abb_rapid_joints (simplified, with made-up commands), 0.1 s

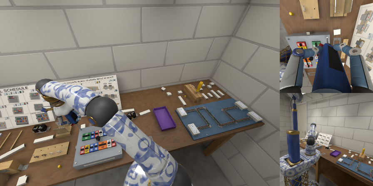R joints -43 48 7 52 -6 81 81, 478 426 1076, 0 -2 -100, 84 -54 2, 35, tips 0 -20 143, 26 15 145, -26 8 145. Torso joints 593. Base. Camera 21 131 1624, 72 -18 -67, -25 -97 0
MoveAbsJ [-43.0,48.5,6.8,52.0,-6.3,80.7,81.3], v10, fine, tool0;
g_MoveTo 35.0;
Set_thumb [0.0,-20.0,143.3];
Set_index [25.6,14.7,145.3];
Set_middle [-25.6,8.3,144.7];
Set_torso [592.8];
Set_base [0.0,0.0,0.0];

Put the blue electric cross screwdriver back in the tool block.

MoveAbsJ [-43.0,47.9,6.9,52.0,-6.3,81.3,80.8], v30, fine, tool0;
g_MoveTo 20.0;
Set_thumb [1.0,-0.7,132.3];
Set_index [-17.7,7.2,119.3];
Set_middle [6.8,-14.8,120.7];
Set_base [-0.1,-0.1,0.0];
